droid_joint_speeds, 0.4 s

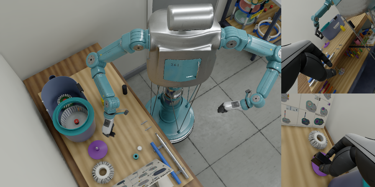R joints -3 56 -11 112 23 -66 56, 411 -423 177, 0 0 -100, 91 -41 0, 8, tips 15 29 124, 16 60 126, 6 44 64. L joints 12 73 -40 110 125 -49 -88, 300 241 208, 1 -34 -94, -7 94 -34, 2, tips 15 -34 124, 16 -59 125, 6 -44 74. Torso joints 465. Base. Camera 979 -224 1775, -46 -1 -89, 2 100 -2

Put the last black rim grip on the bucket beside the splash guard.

[-0.54, 0.37, 0.91, 0.25, 0.38, -0.45, 0.39, 1.00, 0.000, 0.000, 0.000, 0.000, 0.000, 0.000, 0.000, 0.000, 0.000, 0.00, 0.00, 0.00, 0.00, 0.00, 0.00, 0.00, 0.98, 0.000, 0.000, 0.000, 0.000, 0.000, 0.000, 0.000, 0.000, 0.000, 0.000, 0.000, 0.000, 0.000]
